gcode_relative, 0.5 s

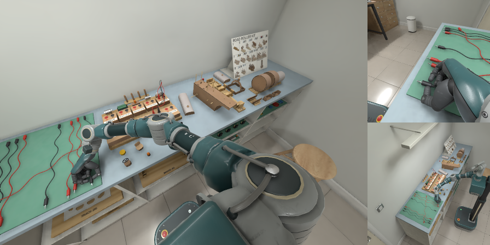R 465 211 802, -54 5 -84, 8 100 1, 5, tips 18 32 106, 18 61 107, 6 43 74, -10 40 66, -21 39 60. Base. Head -36 52. Camera 114 -45 1397, 50 -36 -79, -58 -81 0

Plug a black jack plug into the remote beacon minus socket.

G91 G1 X0.0 Y0.0 Z0.0 A0.0 B0.0 C0.0 S0.7
M100 (thumb) 0.3 -0.1 0.2
M100 (index) 0.6 -2.8 -0.2
